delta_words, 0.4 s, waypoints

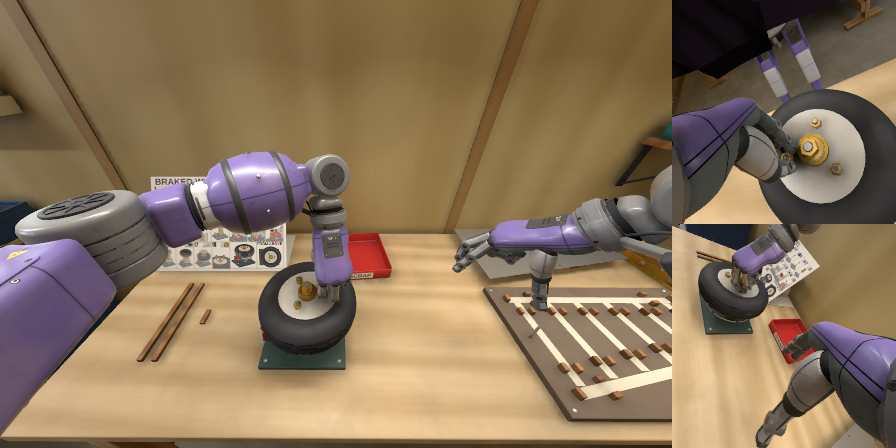R 266 289 251, 0 100 0, -71 0 71, 96, tips 15 -12 123, 23 106 124, 6 106 125, -10 40 66. L -23 363 306, -6 97 25, -23 -26 94, 4, tips 16 -38 124, 24 -57 125, 5 -56 125, -10 -43 56. Base. Head 0 34. Camera 1359, 0 57 83, 100 0 0

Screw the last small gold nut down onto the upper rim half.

R right 0 tipnear 1t500500500i500500500m501500500r500500500 L left 1 up 1 cw 2 close 4t499490497i499505498m500504498r500501501 B500500500
